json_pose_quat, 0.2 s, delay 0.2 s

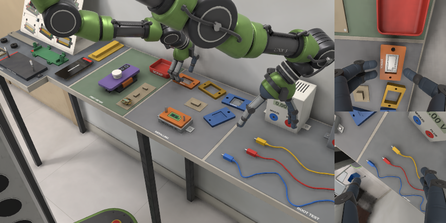R 580 -237 133, -14 1 -99, 93 -34 -14, 126, tips 0 -75 146, 12 74 147, -12 74 147. L 560 208 29, 0 0 -100, 93 37 0, 50, tips 0 34 131, 12 -33 132, -12 -32 132. Base. Camera 52 -788 807, 30 70 -65, 89 -44 -7
{"right": {"position": [0.580, -0.237, 0.133], "rotation": [0.045, -0.817, -0.572, 0.056], "gripper": 0.126, "thumb": [0.000, -0.075, 0.146], "index": [0.012, 0.074, 0.147], "middle": [-0.012, 0.074, 0.147]}, "left": {"position": [0.560, 0.208, 0.029], "rotation": [0.001, 0.563, 0.826, 0.000], "gripper": 0.050, "thumb": [0.000, 0.034, 0.131], "index": [0.012, -0.033, 0.132], "middle": [-0.012, -0.032, 0.132]}, "base": [0.000, 0.000, 0.000]}

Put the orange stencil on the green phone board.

{"left": {"position": [0.562, 0.207, 0.008], "rotation": [0.001, 0.559, 0.829, -0.001], "middle": [-0.012, -0.033, 0.133]}}
